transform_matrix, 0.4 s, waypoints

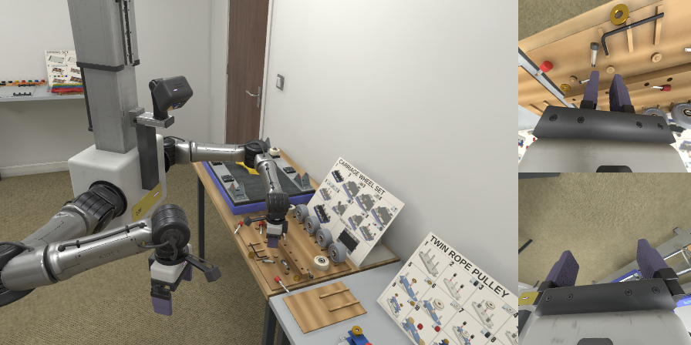R 407 -448 316, 0 0 -100, 0 -100 0, 94. L 542 84 83, -1 0 -100, -15 99 0, 20. Base. Camera 689 -986 932, -18 87 -46, 97 23 7
right matrix: 1.000 0.001 0.000 0.407 0.001 -1.000 -0.002 -0.448 0.000 0.002 -1.000 0.316; gripper: 0.094
left matrix: -0.989 -0.147 -0.007 0.542 -0.147 0.989 0.004 0.084 0.006 0.005 -1.000 0.083; gripper: 0.020
base: 0.000 0.000 0.000

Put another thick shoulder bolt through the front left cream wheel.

right matrix: 1.000 0.001 0.000 0.406 0.001 -1.000 -0.001 -0.448 0.000 0.001 -1.000 0.315
left matrix: -0.983 -0.184 0.001 0.560 -0.184 0.983 -0.001 0.063 0.000 -0.001 -1.000 0.078
